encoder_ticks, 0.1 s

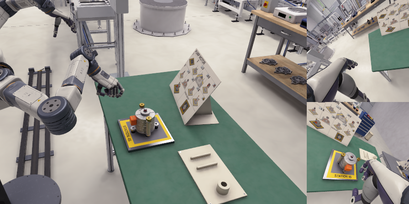R joints 111 85 -95 131 64 -104 91, 424 -417 1081, 0 0 -100, 62 -78 0, 32, tips 15 14 108, 16 79 109, 6 43 74, -10 40 66, -21 39 59. L joints 116 34 -79 110 83 -98 74, 496 86 1226, 0 0 -100, -100 0 0, 96, tips 15 12 123, 21 -106 124, 4 -106 125, -13 -107 122, -28 -104 102. Torso joints 697. Camera -127 -1220 1714, 60 58 -56, 71 -70 4
3309,3010,967,3536,2778,870,3079,32,15,14,108,16,79,109,6,43,74,-10,40,66,-21,39,59,3363,2440,1151,3302,2989,938,2895,96,15,12,123,21,-106,124,4,-106,125,-13,-107,122,-28,-104,102,697

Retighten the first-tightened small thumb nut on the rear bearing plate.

done
